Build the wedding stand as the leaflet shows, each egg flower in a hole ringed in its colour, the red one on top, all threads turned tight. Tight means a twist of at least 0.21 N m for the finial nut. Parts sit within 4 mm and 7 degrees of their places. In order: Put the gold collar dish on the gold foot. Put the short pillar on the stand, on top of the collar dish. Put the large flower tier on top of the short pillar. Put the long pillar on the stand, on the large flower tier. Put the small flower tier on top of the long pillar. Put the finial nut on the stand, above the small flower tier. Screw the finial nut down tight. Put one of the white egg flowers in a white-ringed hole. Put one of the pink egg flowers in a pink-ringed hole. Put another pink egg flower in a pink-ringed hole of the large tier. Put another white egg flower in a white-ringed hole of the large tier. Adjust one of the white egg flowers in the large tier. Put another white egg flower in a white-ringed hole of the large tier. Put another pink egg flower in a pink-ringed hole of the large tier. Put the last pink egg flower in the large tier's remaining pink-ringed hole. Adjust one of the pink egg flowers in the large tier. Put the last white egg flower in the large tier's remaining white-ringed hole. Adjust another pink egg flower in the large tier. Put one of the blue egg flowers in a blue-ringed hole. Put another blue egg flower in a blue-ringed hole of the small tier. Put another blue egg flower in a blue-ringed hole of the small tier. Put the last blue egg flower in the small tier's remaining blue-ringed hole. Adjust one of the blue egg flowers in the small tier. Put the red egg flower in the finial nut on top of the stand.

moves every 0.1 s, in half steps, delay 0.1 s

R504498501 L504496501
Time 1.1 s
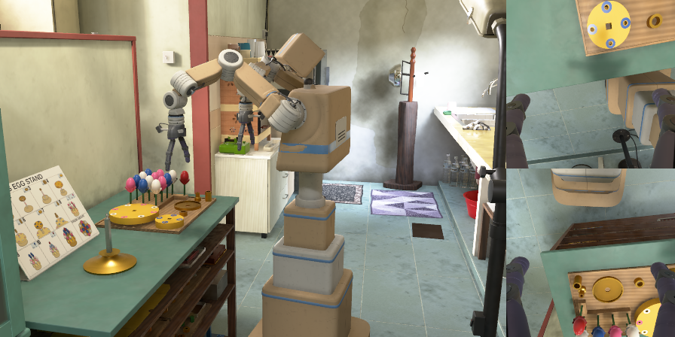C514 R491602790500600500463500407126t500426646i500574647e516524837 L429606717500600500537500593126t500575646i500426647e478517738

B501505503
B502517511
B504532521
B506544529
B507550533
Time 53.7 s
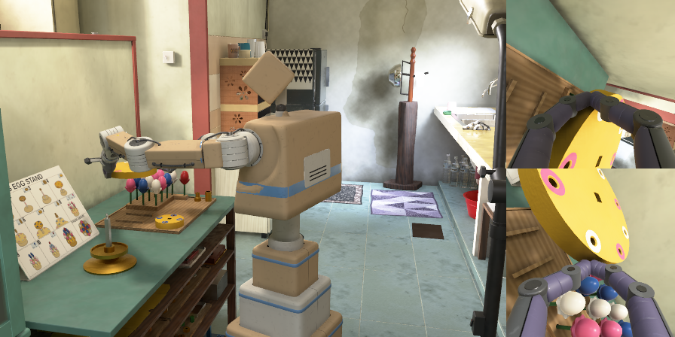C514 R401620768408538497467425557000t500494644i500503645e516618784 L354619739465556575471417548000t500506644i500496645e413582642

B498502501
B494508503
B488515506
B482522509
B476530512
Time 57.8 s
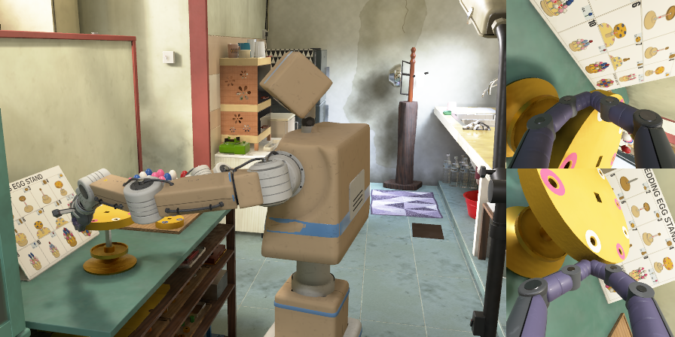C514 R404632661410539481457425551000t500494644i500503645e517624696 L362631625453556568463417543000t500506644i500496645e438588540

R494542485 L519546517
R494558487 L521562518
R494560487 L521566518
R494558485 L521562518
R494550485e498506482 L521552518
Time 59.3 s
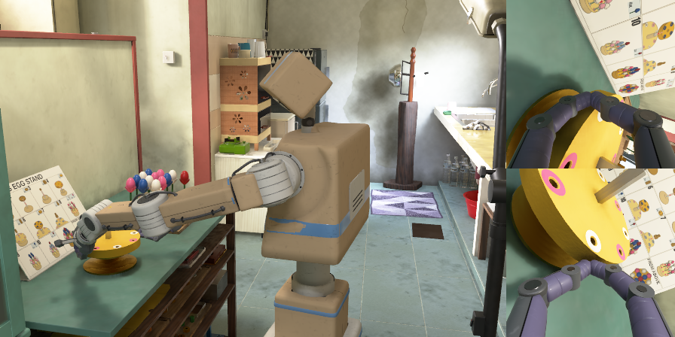C514 R404653661410538480457425551000t500493644i500504645e522630694 L362654625454556569464417543000t500507644i500496646e441599548

R522498516t500483502i500519502 L491496489t500510502i500488501
R515498511 L495494490
L502494494
Rt500499500
hold
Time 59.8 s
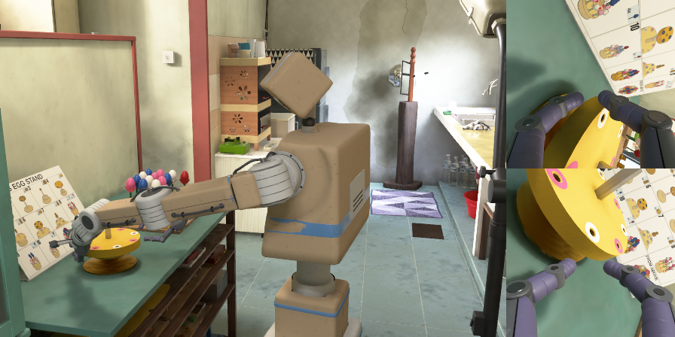C514 R407654663410538480457425551029t500476646i500522647e525631695 L360654624455556570464417543015t500516646i500484647e441597553

hold
hold
R502494501 L508492496
R502488501e499494491 L508486496e502488511
R502478501e501486485 L507476498e505476516
R504470499e499478483 L509466499e506468515
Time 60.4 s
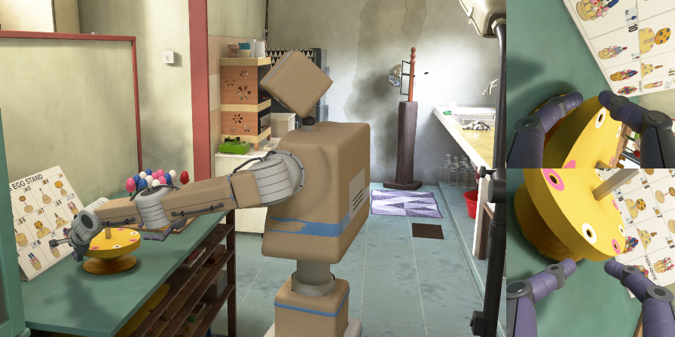C514 R407651663410538480457425551029t500477646i500522647e525630694 L359651624455556570464417543016t500516646i500484647e442595553

R504460501e499470483 L510458497e504462512
R502450501e499464485 L510452497e504454508
R503444499e496460486 L509444499e502450501
R503448499e498460489 L510446497e501452504
R503450499e498460489 L508448496e503454510
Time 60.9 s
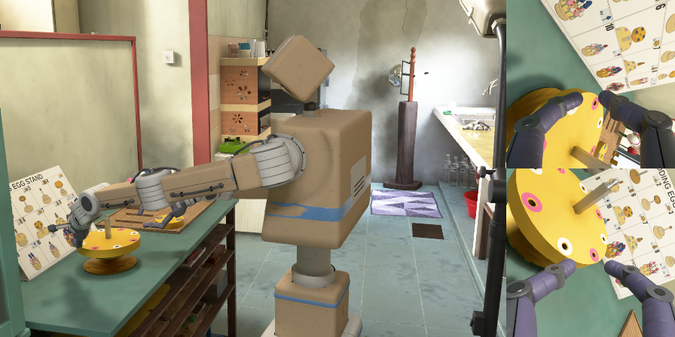C514 R407639663410538480457425551029t500477646i500522647e526621691 L359639624455556570464417543016t500516646i500484647e442583552

R502456501e497460490 L509454499e504458512
R502456501e497458490 L507454498e506458515
R502458501e497460490 L508458496e506458515
R502454501e496458492 L510454497e505456510
R503454499e496458492 L509450499e503456510
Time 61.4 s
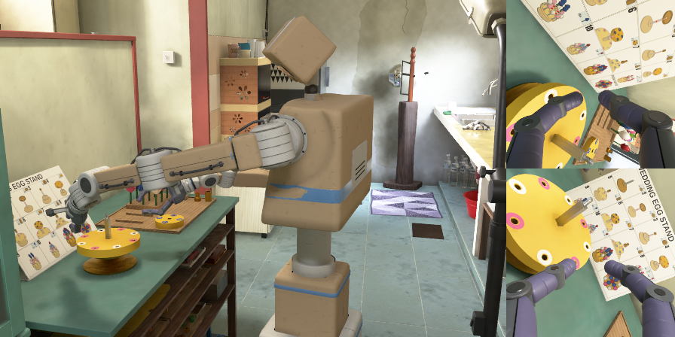C514 R407628663410538480457425551029t500477646i500522647e526610688 L359628624455556570464417543016t500516646i500484647e443571554

R503456499e496458492 L509454499e504458512
R504456499e498458493 L509452499e503458510
R504458501e498458493 L510456497e505460510
R502456501e496458492 L508454496e505458510
R503454499e496458492 L509452499e504458508
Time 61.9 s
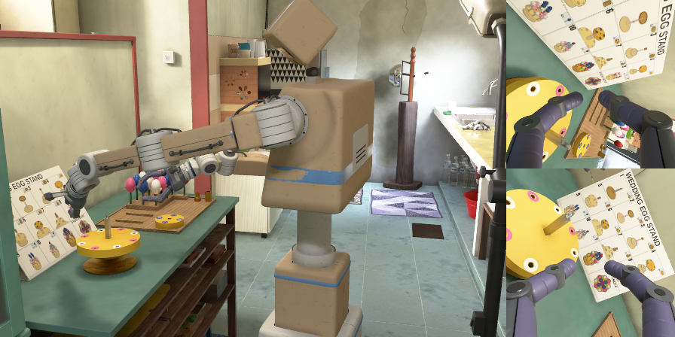C514 R407616663410538480457425551029t500477646i500522647e526599686 L359616624455556570464417543016t500516646i500484647e443560554

R503458499e496458492 L510456497e505460510
R503454499e496456492 L508452496e504458508
R504454501e496456492 L510452497e504458508
R504454501e496456492 L510452497e504458508
R503454499e496456492 L510454497e502458507
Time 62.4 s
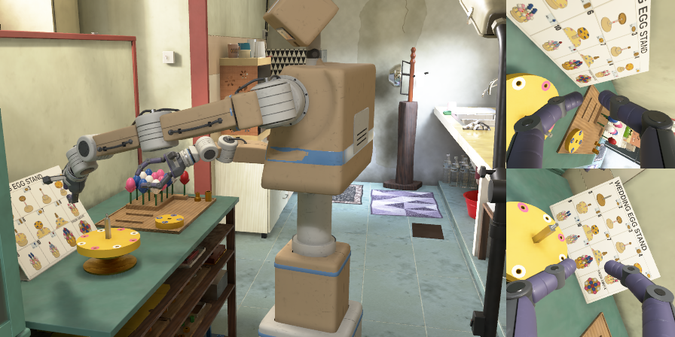C514 R407605663410538480457425551029t500477646i500522647e527589684 L359605624455556570464417543016t500516646i500484647e443548554

R503452499e494456492 L509452499e502458507
R503456499e496458492 L510454497e504460508
R503458499e496458492 L510454497e505462510
R504464501e497460490 L510462497e507468517
R504470501e497464490 L509470499e512476525
